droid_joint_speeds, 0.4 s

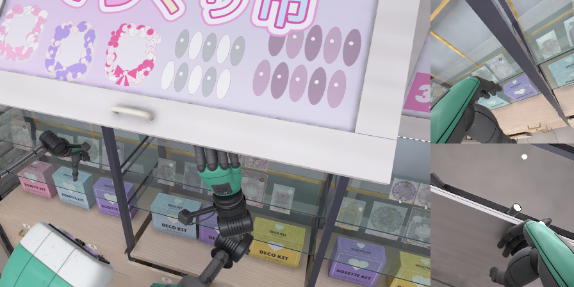R joints 89 29 17 125 49 -42 -10, 148 -301 615, 66 18 73, -75 15 65, 30, tips 15 22 124, 21 72 125, 4 61 123, -13 71 122, -28 75 109. L joints 120 45 -100 83 87 -75 38, 588 216 111, -1 0 -100, -100 0 1, 96, tips 15 12 123, 21 -106 124, 4 -106 125, -13 -107 122, -28 -104 102. Torso joints 450. Camera -388 -349 965, 81 4 -59, 6 -100 1

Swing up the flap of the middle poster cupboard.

[0.22, 0.03, -0.11, -0.10, -0.07, -0.07, 0.08, 0.55, 0.000, 0.000, 0.000, 0.000, 0.000, 0.000, 0.001, 0.023, 0.001, 0.003, 0.002, 0.000, 0.000, 0.000, 0.000, 0.00, 0.00, 0.00, 0.00, 0.00, 0.00, 0.00, 0.00, 0.000, 0.000, 0.000, 0.000, 0.000, 0.000, 0.000, 0.000, 0.000, 0.000, 0.000, 0.000, 0.000, 0.000, 0.000, 0.000]
